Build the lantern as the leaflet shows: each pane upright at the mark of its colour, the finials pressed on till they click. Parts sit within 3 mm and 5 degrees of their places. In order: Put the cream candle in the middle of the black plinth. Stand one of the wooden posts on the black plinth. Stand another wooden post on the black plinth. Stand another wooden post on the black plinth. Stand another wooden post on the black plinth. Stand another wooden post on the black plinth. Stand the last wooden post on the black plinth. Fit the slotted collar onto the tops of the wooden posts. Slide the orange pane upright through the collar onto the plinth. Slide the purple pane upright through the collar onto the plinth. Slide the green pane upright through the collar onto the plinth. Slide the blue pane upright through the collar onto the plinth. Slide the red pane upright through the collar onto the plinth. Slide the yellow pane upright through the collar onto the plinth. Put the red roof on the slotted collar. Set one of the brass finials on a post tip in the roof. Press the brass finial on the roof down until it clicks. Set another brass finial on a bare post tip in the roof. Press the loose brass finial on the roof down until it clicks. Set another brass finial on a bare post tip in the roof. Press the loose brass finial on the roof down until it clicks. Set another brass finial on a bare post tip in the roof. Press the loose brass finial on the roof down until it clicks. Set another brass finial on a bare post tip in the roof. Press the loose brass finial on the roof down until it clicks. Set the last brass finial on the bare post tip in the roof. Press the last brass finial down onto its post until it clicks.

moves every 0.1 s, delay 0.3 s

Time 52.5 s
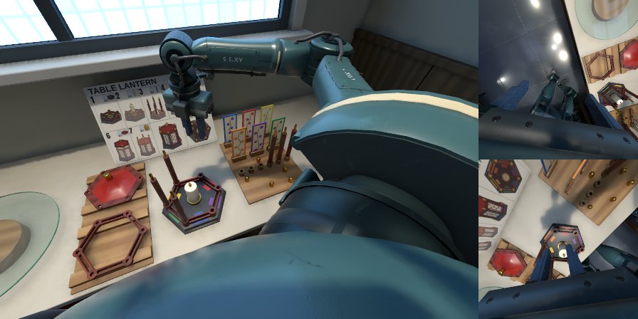C549 R473590355499600501594501466030e550541353 L401546229500600500521500598110e395509156 E451548

R551507517500511500500
R552507516500511500500
R551507516500511500500
R549506516500510499500
R545506515500508499500
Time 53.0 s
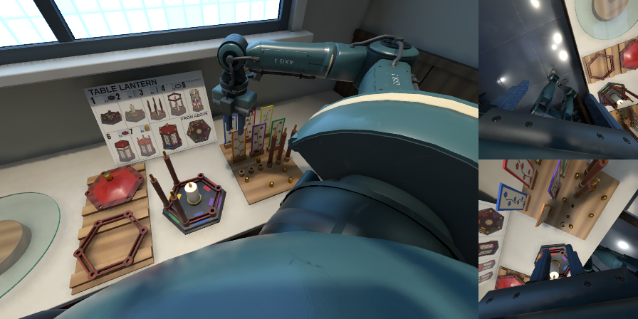C549 R500594364499600500585501448030e574540343 L401547229500600500521500598110e395509156 E451548

R540505513500507500500
R533505511500506500500
R526504508500504500500
R516502505500503499500
R507501502
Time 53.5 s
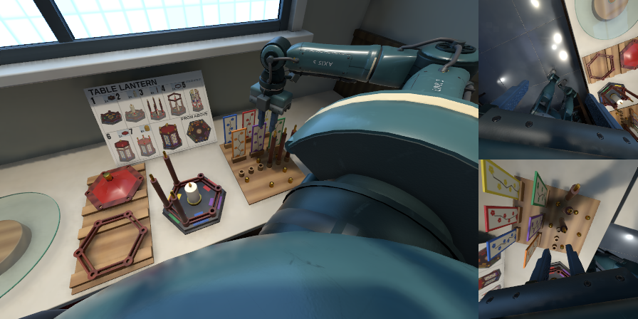C549 R523597372499600500576501435030e588538332 L401547229500600500521500598110e395509156 E451548

hold
R500500500
hold
R500505500
R501514500500499501500
R502524500
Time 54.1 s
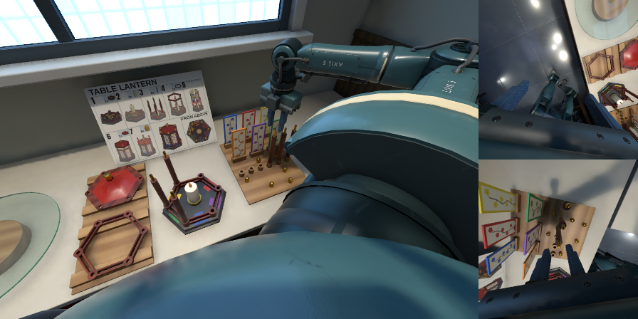C549 R527598373500600500575500433030e589537330 L401547229500600500521500598110e395509156 E451548

R502532501
R501534500
R501531500
R501526500
R501520500
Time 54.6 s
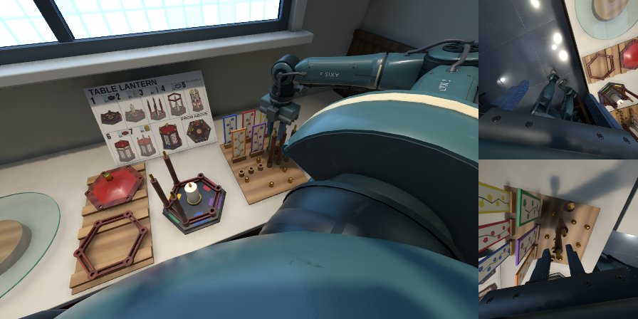C549 R527611373499600500575501434030e588537332 L401547229500600500521500598110e395509156 E451548

R500512500
hold
hold
hold
R500500500501500500470
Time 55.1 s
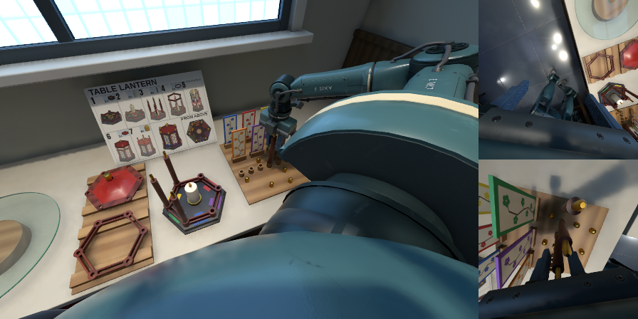C549 R527620373499600500575501434030e587538333 L401547229500600500521500598110e395509156 E451548

hold
hold
hold
hold
hold
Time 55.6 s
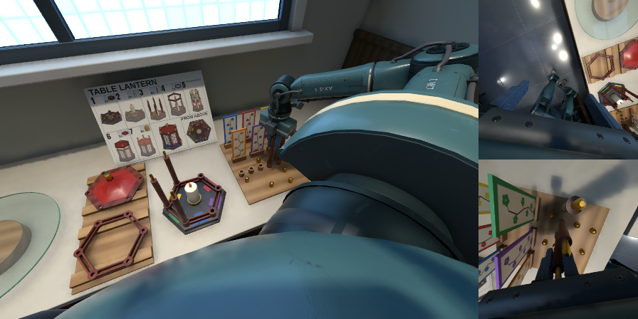C549 R527620373499600501575501434016e587538333 L401547229500600500521500598110e395509156 E451548

R500494500
R499482500
R494473495500498500500
R486469487499495500500
R476474476499492500500
R467482466500490500500
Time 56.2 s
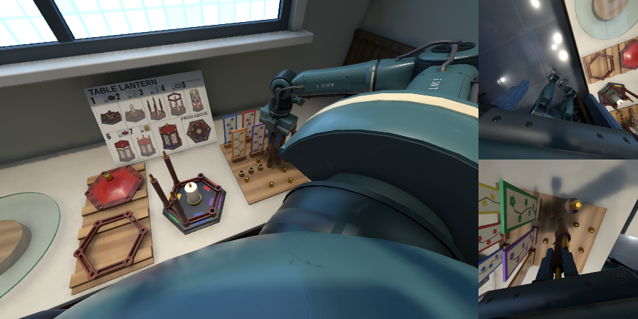C549 R527613373499600501576501435016e588537332 L401547229500600500521500598110e395509156 E451548

R462489461500488500500
R460492459499486500500
R460493459499486500500
R460494459499486500500
R460493459500485500500e466506524
